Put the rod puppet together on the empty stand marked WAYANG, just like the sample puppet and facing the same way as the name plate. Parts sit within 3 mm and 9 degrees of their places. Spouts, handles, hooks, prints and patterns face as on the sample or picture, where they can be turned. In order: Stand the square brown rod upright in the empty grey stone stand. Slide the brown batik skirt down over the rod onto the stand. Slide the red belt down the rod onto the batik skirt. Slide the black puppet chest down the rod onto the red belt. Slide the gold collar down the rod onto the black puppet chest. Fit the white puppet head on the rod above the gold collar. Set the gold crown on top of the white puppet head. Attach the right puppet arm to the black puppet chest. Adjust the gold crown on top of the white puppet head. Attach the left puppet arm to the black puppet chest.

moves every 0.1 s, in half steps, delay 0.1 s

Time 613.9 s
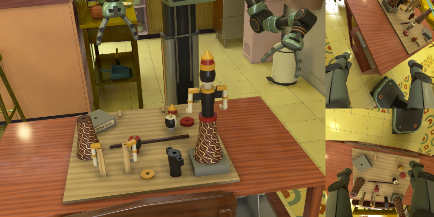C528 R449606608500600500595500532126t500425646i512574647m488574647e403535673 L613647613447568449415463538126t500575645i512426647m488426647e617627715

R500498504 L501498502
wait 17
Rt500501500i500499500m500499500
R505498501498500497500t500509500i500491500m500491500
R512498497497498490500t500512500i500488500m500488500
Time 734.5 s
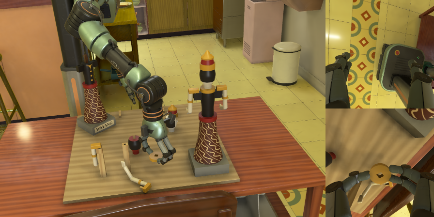C528 R484668492500600499568500427036t500473629i512526630m488526630e434569539 L440747762529595487517481403126t500575645i512426647m488426647e387622760

hold
hold
R498492501 L498496501
R499482503e504478500 L501484502e500484500
R499466503e500468500 L501470502e502468499
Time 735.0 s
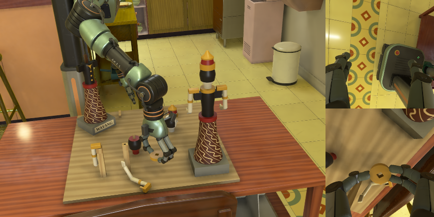C528 R485668492500600500568500427036t500473629i512526630m488526630e435567538 L440747762529595487517482403126t500575645i512426647m488426647e387621760

R498452504e504448500 L501454502e500454500
R497440502e515432498 L498444501e494446501
R498440504e513436499 L498442501e493446504
R499444503e504448500 L498448501e497450502
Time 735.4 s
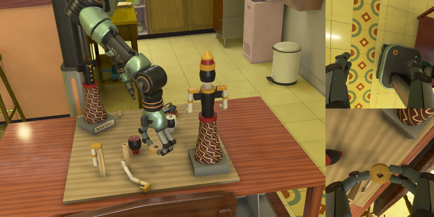C528 R484659492500600500568500427036t500473629i512526630m488526630e437557538 L440738762529595487517482403126t500575645i512426647m488426647e386613761

R498448504e500454500 L500452500e500454500
R499448503e500454500 L500452500e500454500
R498450504e500454500 L498454501e502454499
R498458504e491466501 L499462503e507458496
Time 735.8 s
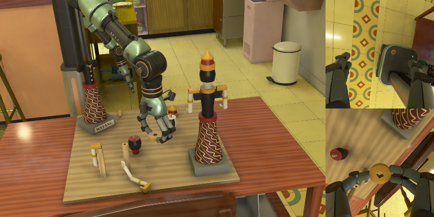C528 R485649492499600500568501427036t500473629i512526630m488526630e437546538 L440728762529595487517482403126t500575645i512426647m488426647e386603761

R498472504e484486500 L501476502e510472497
hold
R499496503
hold
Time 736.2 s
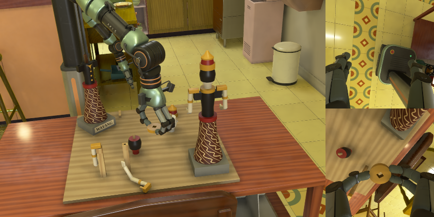C528 R484643492500600500568500427036t500473629i512526630m488526630e435542538 L440722762529595487517481403126t500575645i512426647m488426647e387597760

L499498503
hold
B501501499
B502503494
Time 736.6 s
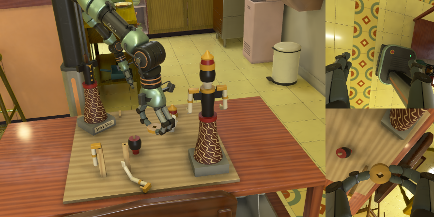C528 R484643492500600500568500427036t500473629i512526630m488526630e436541538 L440722762529595487517482403126t500575645i512426647m488426647e387597760

B505508486
B508513477
B512518468
B515523460
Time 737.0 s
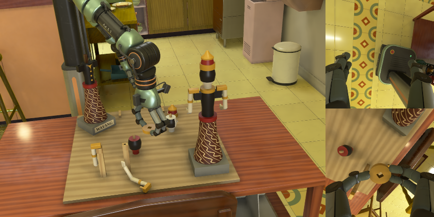C528 R479643492500600500566500425036t500473629i512526630m488526630e433541540 L444722764529595486514482403126t500575645i512426647m488426647e392597764

B518527452
B520531445
B523534438
B526537433
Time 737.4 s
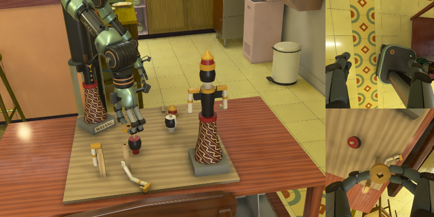C528 R462643496500600500555500417036t500473629i512526630m488526630e422541550 L463722770526595482501481402126t500575645i512426647m488426647e410597777

B528539427
B530541423
B531543420
B532545417
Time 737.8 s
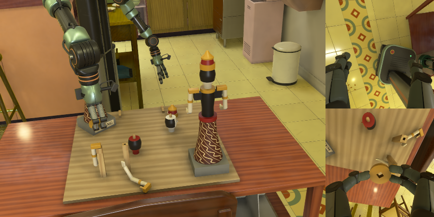C528 R435643506500600500537500407036t500473629i512526630m488526630e407541566 L492722774522595477481481404126t500575645i512426647m488426647e442597791

B534547412
B534547413
B535548410
B534547412
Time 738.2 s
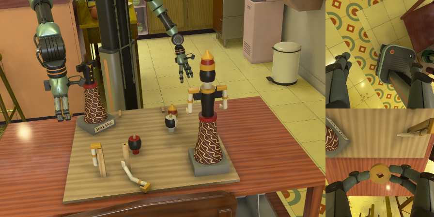C528 R411643521500600500517500401036t500473629i512526630m488526630e395541590 L522722771517595473461481410126t500575645i512426647m488426647e483597799

B534546413
B533545416
B530543422
B528541425
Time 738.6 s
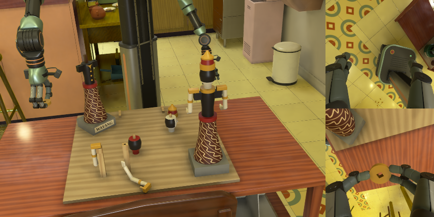C528 R384643549500600500489500401036t500473629i512526630m488526630e388541616 L561722758509595469438481424126t500575645i512426647m488426647e525597797

B527538429
B525535434
B522532441
B519529448
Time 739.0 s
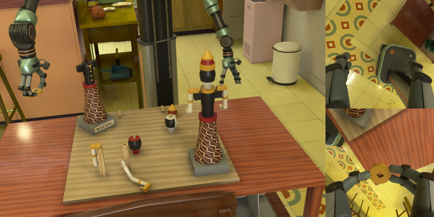C528 R370643574500600500469500405036t500473629i512526630m488526630e388541638 L586722742502595468423481439126t500575645i512426647m488426647e559597787

B517525455
B513520463
B510516471
B507511480
